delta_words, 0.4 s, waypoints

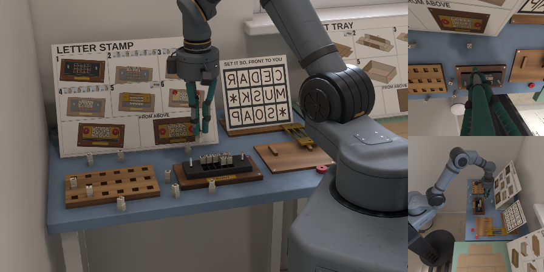R -22 557 1234, 0 100 1, 56 -1 83, 14. Base. Camera 658, -1 43 91, 100 2 0

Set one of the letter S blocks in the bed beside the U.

R right 32 near 44 ccw 39 tipright 1 close 14 B500500500
